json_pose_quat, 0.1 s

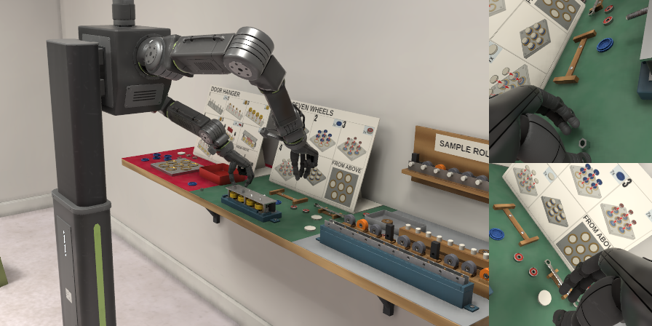R 401 -380 151, 0 0 -100, 96 29 0, 16, tips 12 25 104, 20 54 105, 5 54 106, -8 33 55, -18 33 50. L 448 -22 26, 0 0 -100, -76 64 0, 29, tips 13 -19 105, 20 -60 105, 5 -60 105, -8 -34 56, -18 -33 50. Base. Camera -704 -1614 640, 57 78 -27, 81 -59 1
{"right": {"position": [0.401, -0.380, 0.151], "rotation": [0.001, 0.595, 0.803, -0.001], "gripper": 0.016, "thumb": [0.012, 0.025, 0.104], "index": [0.020, 0.054, 0.105], "middle": [0.005, 0.054, 0.106], "ring": [-0.008, 0.033, 0.055], "little": [-0.018, 0.033, 0.050]}, "left": {"position": [0.448, -0.022, 0.026], "rotation": [0.001, 0.421, -0.907, 0.000], "gripper": 0.029, "thumb": [0.013, -0.019, 0.105], "index": [0.020, -0.060, 0.105], "middle": [0.005, -0.060, 0.105], "ring": [-0.008, -0.034, 0.056], "little": [-0.018, -0.033, 0.050]}, "base": [0.000, 0.000, 0.000]}

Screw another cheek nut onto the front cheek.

{"left": {"position": [0.448, -0.022, 0.024], "gripper": 0.027, "thumb": [0.013, -0.022, 0.105], "index": [0.020, -0.057, 0.105], "middle": [0.005, -0.058, 0.105], "little": [-0.018, -0.033, 0.051]}}
